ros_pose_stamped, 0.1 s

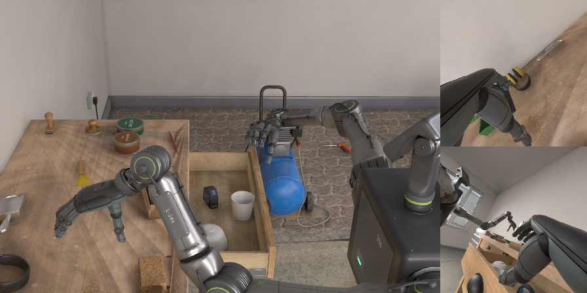R 315 -688 906, 24 83 -50, 37 40 84, 92, tips 18 1 148, 25 110 149, 5 110 149, -15 111 145, -33 113 128. L 803 -41 1053, 17 4 -99, -98 10 -16, 114, tips 18 13 147, 25 -124 148, 5 -124 149, -15 -125 145, -33 -123 122. Camera 568 1076 1895, -5 -88 -48, -100 4 2
right_pose: {position: {x: 0.3147, y: -0.6877, z: 0.9060}, orientation: {x: 0.225, y: 0.836, z: 0.501, w: 0.010}}
right_gripper: {position: 0.0920}
right_thumb: {thumb_x: 0.0179, thumb_y: 0.0005, thumb_z: 0.1477}
right_index: {index_x: 0.0251, index_y: 0.1104, index_z: 0.1493}
right_middle: {middle_x: 0.0045, middle_y: 0.1103, middle_z: 0.1488}
right_ring: {ring_x: -0.0148, ring_y: 0.1109, ring_z: 0.1447}
right_little: {little_x: -0.0327, little_y: 0.1125, little_z: 0.1276}
left_pose: {position: {x: 0.8026, y: -0.0411, z: 1.0534}, orientation: {x: -0.669, y: 0.738, z: -0.041, w: 0.075}}
left_gripper: {position: 0.1142}
left_thumb: {thumb_x: 0.0179, thumb_y: 0.0126, thumb_z: 0.1470}
left_index: {index_x: 0.0251, index_y: -0.1241, index_z: 0.1484}
left_middle: {middle_x: 0.0048, middle_y: -0.1245, middle_z: 0.1491}
left_ring: {ring_x: -0.0149, ring_y: -0.1253, ring_z: 0.1446}
left_little: {little_x: -0.0334, little_y: -0.1230, little_z: 0.1224}

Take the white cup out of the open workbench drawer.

right_pose: {position: {x: 0.3461, y: -0.6728, z: 0.9147}, orientation: {x: 0.216, y: 0.876, z: 0.426, w: -0.064}}
right_gripper: {position: 0.0918}
right_thumb: {thumb_x: 0.0180, thumb_y: 0.0006, thumb_z: 0.1478}
right_index: {index_x: 0.0253, index_y: 0.1103, index_z: 0.1492}
right_middle: {middle_x: 0.0046, middle_y: 0.1104, middle_z: 0.1488}
right_ring: {ring_x: -0.0148, ring_y: 0.1111, ring_z: 0.1447}
right_little: {little_x: -0.0326, little_y: 0.1121, little_z: 0.1272}
left_pose: {position: {x: 0.8023, y: -0.0411, z: 1.0536}, orientation: {x: -0.669, y: 0.738, z: -0.041, w: 0.075}}
